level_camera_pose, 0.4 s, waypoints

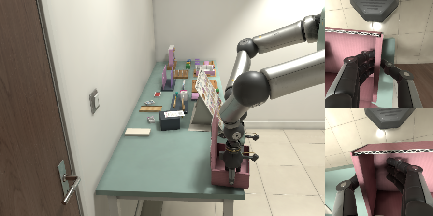R 306 792 1218, 1 100 7, -23 7 -97, 39, tips 0 -31 146, 23 26 146, 0 26 146, -23 25 146. L 246 775 1018, 2 100 6, -26 6 -96, 4, tips 0 10 143, 23 -11 146, 0 -11 146, -23 -11 146. Base. Camera 814, -2 40 92, 100 5 0
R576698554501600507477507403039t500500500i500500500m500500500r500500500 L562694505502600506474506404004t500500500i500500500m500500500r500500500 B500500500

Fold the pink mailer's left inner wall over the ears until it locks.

R577700556502600509476509403039t500502500i500501501m500501501r500500501 L561695505497599486474486404000t500484492i500510496m500509497r500509497
